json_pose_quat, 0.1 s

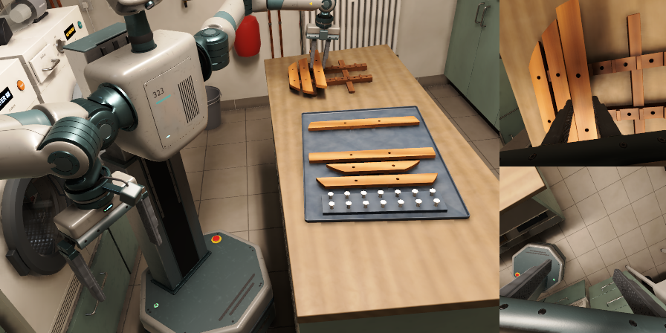R 402 -450 244, 0 0 -100, 0 -100 0, 128. L 170 772 73, -13 -9 -99, 84 52 -16, 39. Base. Camera 901 -672 791, -51 62 -60, 82 56 -12
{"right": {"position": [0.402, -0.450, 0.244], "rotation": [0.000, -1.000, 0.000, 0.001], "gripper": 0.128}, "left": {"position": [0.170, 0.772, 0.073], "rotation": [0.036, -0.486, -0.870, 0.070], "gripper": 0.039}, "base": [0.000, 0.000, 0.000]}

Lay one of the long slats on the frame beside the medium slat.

{"right": {"position": [0.402, -0.450, 0.243]}, "left": {"position": [0.165, 0.776, 0.066], "rotation": [0.038, -0.486, -0.870, 0.069], "gripper": 0.025}}
